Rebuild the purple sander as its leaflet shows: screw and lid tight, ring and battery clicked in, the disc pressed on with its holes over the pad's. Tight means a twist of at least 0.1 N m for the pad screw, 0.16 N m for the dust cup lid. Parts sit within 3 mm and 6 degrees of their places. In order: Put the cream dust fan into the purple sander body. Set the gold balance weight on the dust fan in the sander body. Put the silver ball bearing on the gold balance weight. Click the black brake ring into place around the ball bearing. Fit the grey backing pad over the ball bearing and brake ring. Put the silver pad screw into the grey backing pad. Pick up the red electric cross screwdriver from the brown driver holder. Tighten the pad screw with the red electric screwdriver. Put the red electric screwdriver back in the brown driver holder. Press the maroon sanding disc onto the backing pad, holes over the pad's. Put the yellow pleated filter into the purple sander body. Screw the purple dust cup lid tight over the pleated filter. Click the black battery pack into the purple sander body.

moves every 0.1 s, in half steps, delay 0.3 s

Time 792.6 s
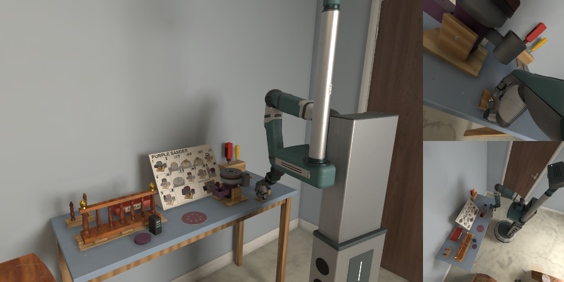C514 R576666606498600499460500592003t517533607i518560608m506543575e586527595

Rm500500497
Rt501501499i501498499
Rm500500497
Ri500498499
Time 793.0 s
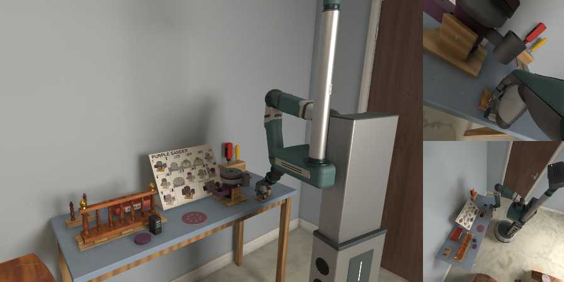C514 R576666606498600499460500592001t517533607i518556609m507543574e586527595

hold
hold
R500494500
R500488500t499501500
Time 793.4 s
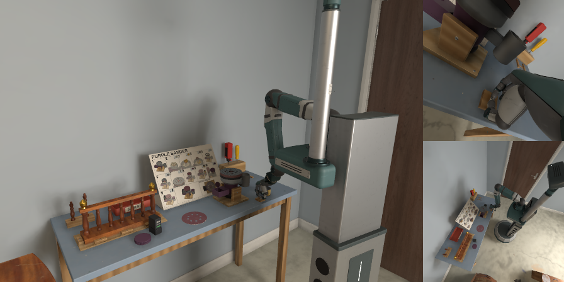C514 R576666606498600499460500592001t518534606i519556608m507543571e586527595

R500486500
R500482500
R497462500
R496438501500498500500
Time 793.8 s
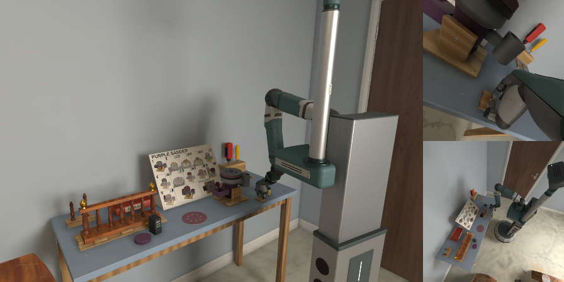C514 R576665606498600499460500592001t518534606i519556608m507543570e586526595

R487414501500496500500
R479398500500494500500
R464392502500492500500
R453396505500490500500
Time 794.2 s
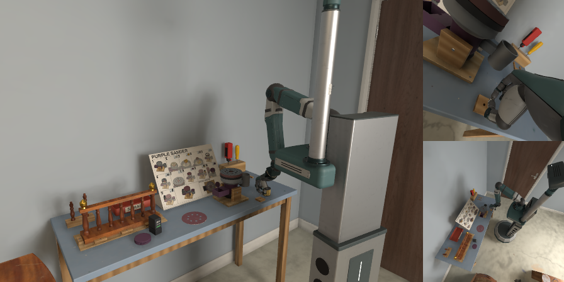C514 R575657606498600499460500592001t517534607i519556608m507543570e586518593

R439406504500486500500
R426414505499484499500
R412428507499482499500
R399444508500480500500
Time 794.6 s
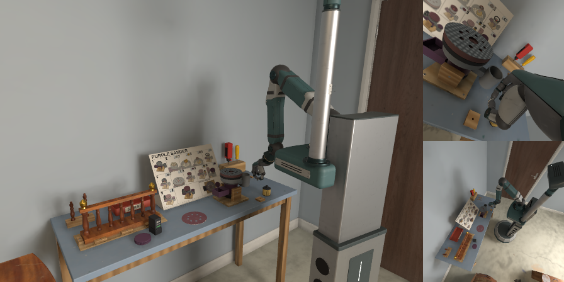C514 R569636607497600499455500589001t517534607i519556608m507543570e588495581

R391470507500480500500
R393494507500482500500
R419524503500488500500
R450540502501492501500
